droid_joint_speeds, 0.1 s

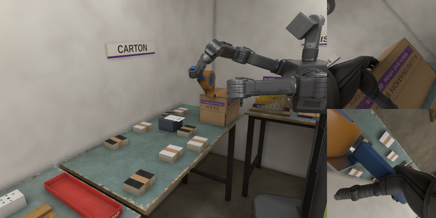R joints 109 0 -87 67 72 -71 -80, 639 97 359, 95 -13 -29, -17 57 -81, 34, tips 73 -18 78, 16 28 66, 5 28 66, -7 23 64, -17 23 64. L joints 87 7 -104 126 8 -74 94, 381 -171 162, 40 -36 -84, -60 59 -54, 81, tips 13 21 98, 18 -101 97, 4 -102 98, -10 -100 96, -23 -97 79. Torso joints 678. Base. Camera 402 1220 531, 31 -90 -30, -95 -31 -4

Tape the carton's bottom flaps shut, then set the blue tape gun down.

[0.00, 0.03, 0.00, 0.02, 0.00, 0.00, -0.01, 0.58, 0.000, 0.000, 0.000, 0.000, 0.000, 0.000, 0.000, 0.000, 0.000, 0.000, 0.000, 0.000, 0.000, 0.000, 0.000, 0.00, 0.00, 0.00, 0.00, 0.00, 0.00, 0.00, 0.00, 0.000, 0.000, 0.000, 0.000, 0.000, 0.000, 0.000, 0.000, 0.000, -0.009, -0.005, 0.003, 0.000, 0.000, 0.000, 0.000, 0.000, 0.000, 0.00]
